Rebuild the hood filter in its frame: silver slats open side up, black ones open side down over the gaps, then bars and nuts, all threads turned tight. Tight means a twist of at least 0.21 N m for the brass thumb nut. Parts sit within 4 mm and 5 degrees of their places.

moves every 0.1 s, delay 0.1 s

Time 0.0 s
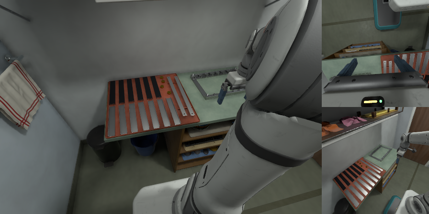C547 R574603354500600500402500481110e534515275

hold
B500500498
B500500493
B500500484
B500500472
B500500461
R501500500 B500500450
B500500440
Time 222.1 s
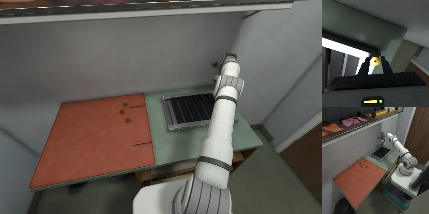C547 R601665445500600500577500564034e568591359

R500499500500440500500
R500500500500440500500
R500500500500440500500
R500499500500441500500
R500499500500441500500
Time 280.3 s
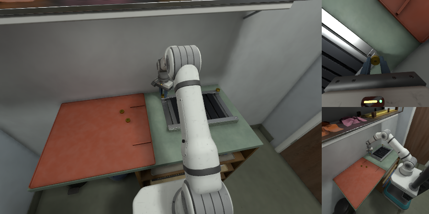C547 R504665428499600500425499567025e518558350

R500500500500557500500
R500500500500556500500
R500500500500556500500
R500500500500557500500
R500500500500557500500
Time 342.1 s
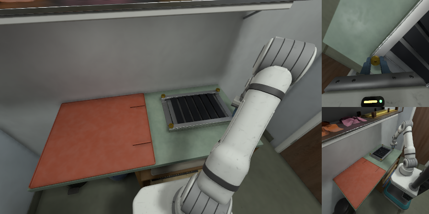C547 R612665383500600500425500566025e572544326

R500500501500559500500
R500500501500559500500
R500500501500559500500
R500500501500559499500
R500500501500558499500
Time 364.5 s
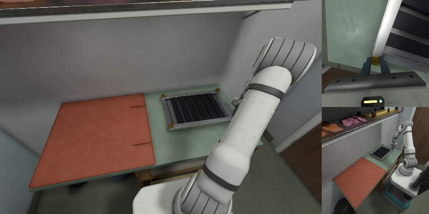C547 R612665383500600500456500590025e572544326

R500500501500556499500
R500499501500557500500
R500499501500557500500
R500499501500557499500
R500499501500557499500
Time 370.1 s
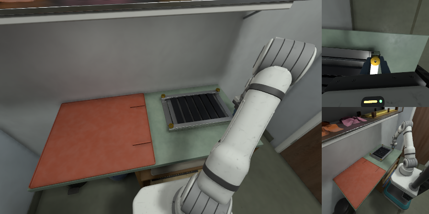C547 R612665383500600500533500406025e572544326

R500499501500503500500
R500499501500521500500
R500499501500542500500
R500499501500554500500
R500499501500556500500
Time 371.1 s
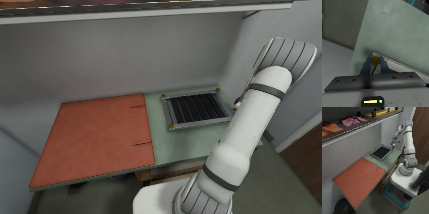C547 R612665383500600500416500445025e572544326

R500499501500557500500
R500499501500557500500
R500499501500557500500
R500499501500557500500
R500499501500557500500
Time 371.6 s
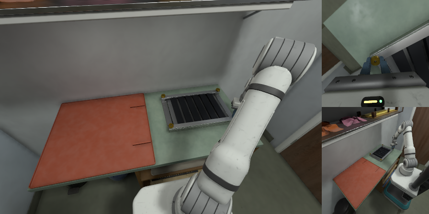C547 R612665383500600500408500538025e572544326

R500499501500557500500
R501499501500557500500
R501499501500557500500
R501499501500557500500
R501499501500557500500
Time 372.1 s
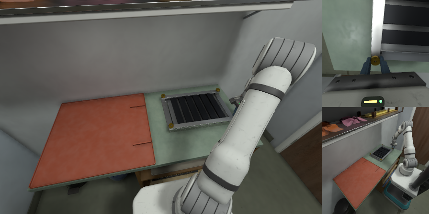C547 R612665383500600500479500598025e572544326

R501499501500557500500
R501499501500557500500
R501499501500557500500
R501499501500557500500
R501499500500558499500
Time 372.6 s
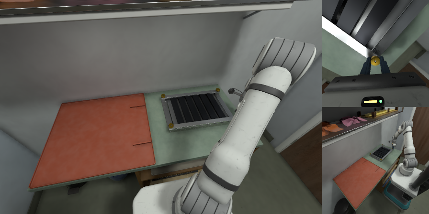C547 R612665383500600500568500573025e572544326

R501499500500558499500
R500499500500557500500
R500499500500557500500
R500500500500554500500
R500500500500536500500
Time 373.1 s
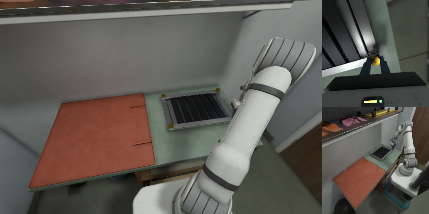C547 R612665383500600500599500485027e572544326

hold
hold
hold
R500500500500501500510
R500500500500501500509
hold
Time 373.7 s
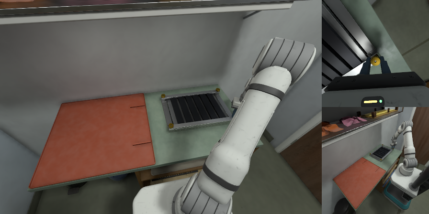C547 R612665383500600500593500464027e572544326

hold
R500496500
R500491500
R501480499
R502469497
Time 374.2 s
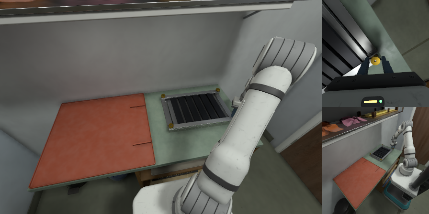C547 R612664383500600500593500464036e572544326

R507461492
R514459484
R518464479
R518472480
R514481484
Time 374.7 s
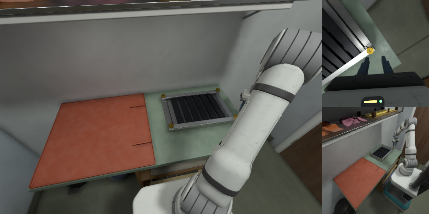C547 R617645377500600500593500464036e569535315

R510489489
R506494493
R503496496
R502498498
hold
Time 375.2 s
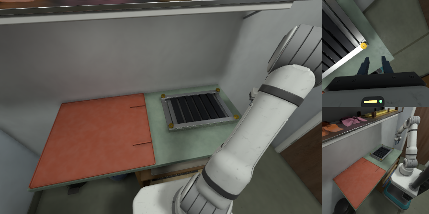C547 R621640372500600500593500464036e569533312

hold
hold
hold
hold
hold
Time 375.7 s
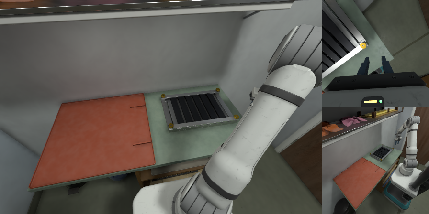C547 R622640372500600500593500464036e569533312

hold
hold
hold
hold
hold
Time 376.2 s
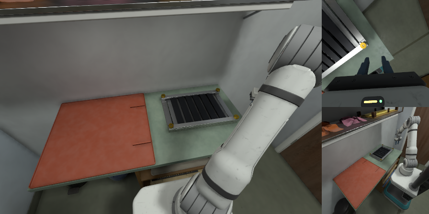C547 R622640372500600500593500464036e569533312

done
